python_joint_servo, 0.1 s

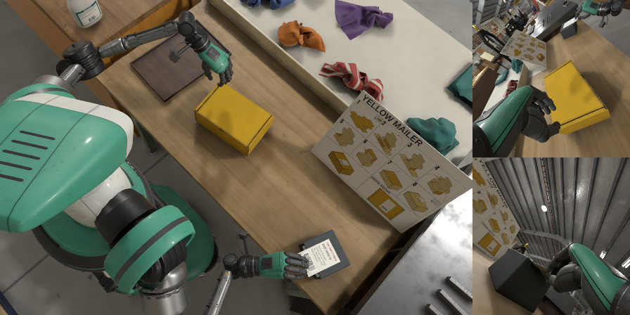R joints -44 47 -5 111 -87 -82 120, 309 -496 81, 60 -73 -32, 34 -13 93, 0, tips 15 40 124, 21 53 125, 3 51 125, -12 47 122, -28 49 109. L joints 54 39 -44 89 83 -77 -39, 522 126 158, 0 -1 -100, -28 96 -1, 23, tips 15 -28 124, 21 -66 125, 4 -66 126, -12 -67 122, -27 -69 110. Torso joints 310. Base. Camera 82 -346 1183, 27 20 -94, 71 -70 5
right.servo_j([-0.760, 0.818, -0.085, 1.933, -1.513, -1.423, 2.089])
right.gripper.move(0.000)
right.move_thumb(0.015, 0.040, 0.124)
right.move_index(0.021, 0.053, 0.125)
right.move_middle(0.003, 0.051, 0.125)
right.move_ring(-0.012, 0.047, 0.122)
right.move_little(-0.028, 0.049, 0.109)
left.servo_j([0.949, 0.679, -0.768, 1.561, 1.443, -1.341, -0.687])
left.gripper.move(0.023)
left.move_thumb(0.015, -0.028, 0.124)
left.move_index(0.021, -0.066, 0.125)
left.move_middle(0.004, -0.066, 0.126)
left.move_ring(-0.012, -0.067, 0.122)
left.move_little(-0.027, -0.069, 0.110)
torso.move(0.310)
base.move(0.000, 0.000, 0.000)

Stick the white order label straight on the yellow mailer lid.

right.servo_j([-0.813, 0.831, -0.048, 1.989, -1.500, -1.429, 2.070])
right.move_thumb(0.017, 0.053, 0.119)
right.move_index(0.020, 0.045, 0.122)
right.move_middle(0.004, 0.046, 0.123)
left.servo_j([0.947, 0.682, -0.767, 1.565, 1.444, -1.341, -0.686])
left.move_little(-0.027, -0.070, 0.110)
